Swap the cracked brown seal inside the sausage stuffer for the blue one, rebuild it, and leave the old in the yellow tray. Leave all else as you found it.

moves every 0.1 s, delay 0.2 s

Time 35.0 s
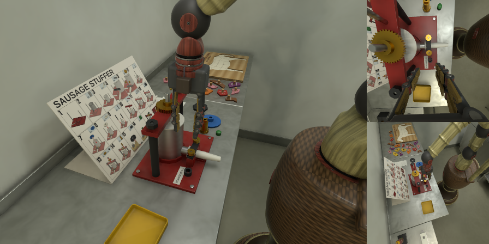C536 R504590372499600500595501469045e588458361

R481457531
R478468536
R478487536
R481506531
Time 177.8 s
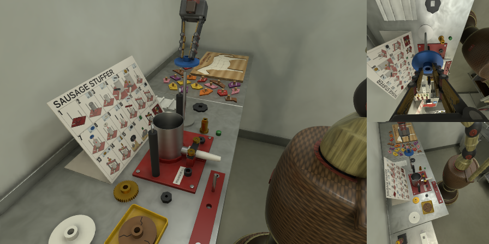C536 R504566448486587453596499470026e579472405

hold
hold
hold
hold
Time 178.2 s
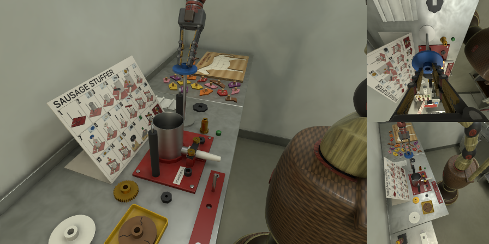C536 R503571448485587453595500469026e578474406

R500500499
R501502499
R501504499
R501504499
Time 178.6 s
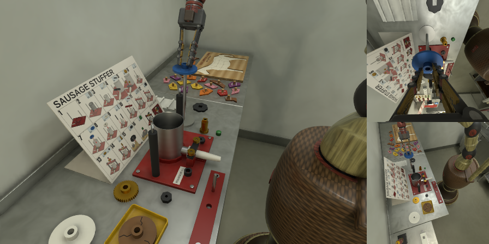C536 R503572448485587453595500469026e578474406

R501504499
R501504499
R501505499
hold
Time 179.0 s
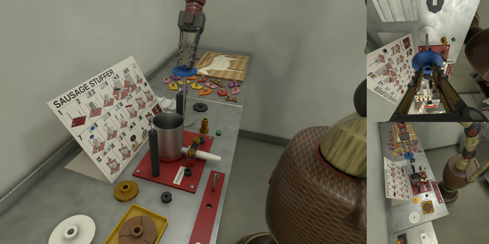C536 R503574448485587452595500469026e577475406

hold
hold
hold
hold
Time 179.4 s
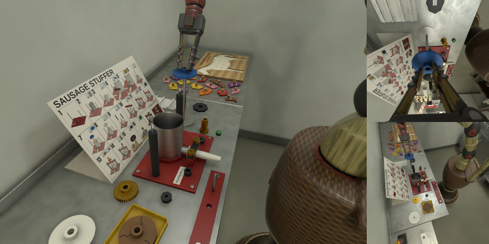C536 R503575447485587453595500469026e577475407

hold
R501498500
hold
hold
R501498499
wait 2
R501510499
R501523499
R502537499
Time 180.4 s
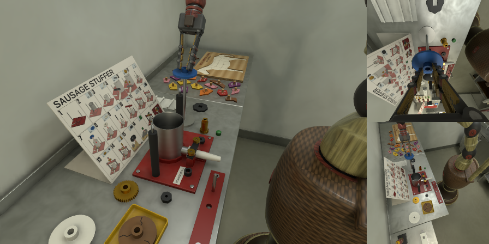C536 R503576448485587453595500469026e577475407

R501542500
R501546499
R501545499
R502545499
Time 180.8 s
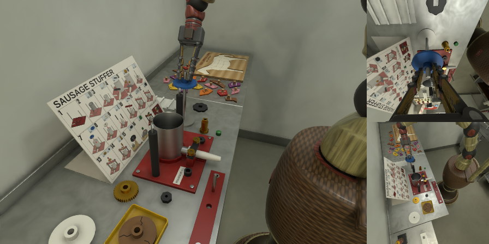C536 R503589448485587452595500469026e574480410

R502544499
R501545499
R501544499
R501541498
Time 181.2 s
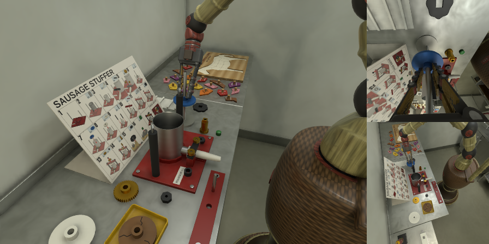C536 R503608448485586452595500469026e570488415

R501535499
R501524499
R501514499
R501505499
